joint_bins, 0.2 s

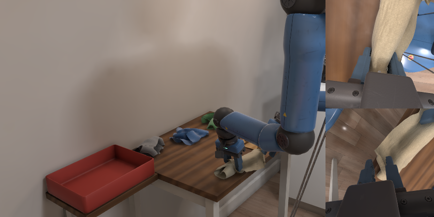R joints -16 -26 113 16 -67 -129, 323 -88 43, 26 33 -91, 56 71 42, 24. L joints -18 -6 94 17 -83 -72, 386 51 21, 2 -30 -95, -100 -4 0, 34. Torso joints 738. Base. Camera -336 1121 702, 67 -66 -33, -71 -70 -5

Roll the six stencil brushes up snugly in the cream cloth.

130 127 134 127 120 129 84 128 128 128 128 128 128 93 128 128 128 128
